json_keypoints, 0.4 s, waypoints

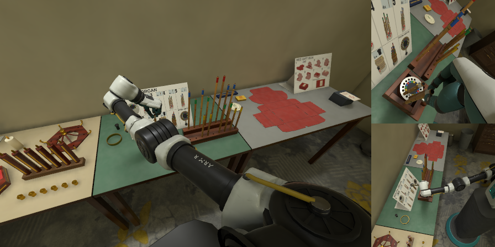R 632 -219 260, 0 0 -100, -11 -99 0, 0, tips 15 35 125, 16 56 126, 6 45 63, -10 43 55, -22 42 50. Base. Head -32 44. Camera 63 -46 762, 61 -38 -70, -53 -85 0
{"arm": {"points": [632.8, -219.3, 379.9, 633.5, -208.6, 260.0, 631.3, -228.9, 259.9], "thumb": [15.4, 34.8, 124.5], "index": [16.0, 55.7, 126.0], "middle": [6.3, 44.8, 63.1], "ring": [-10.4, 43.3, 55.4], "little": [-22.1, 41.9, 50.4]}, "base": [0.0, 0.0, 0.000], "head": [-0.558, 0.770]}

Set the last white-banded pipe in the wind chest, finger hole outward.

{"arm": {"points": [631.6, -220.3, 378.2, 632.6, -211.1, 258.2, 630.2, -231.0, 258.3], "thumb": [16.9, 44.8, 121.5], "index": [17.4, 45.6, 122.6], "middle": [6.3, 44.8, 63.0], "ring": [-10.7, 43.6, 55.2], "little": [-21.6, 41.3, 50.7]}, "base": [0.1, -0.1, 0.000]}
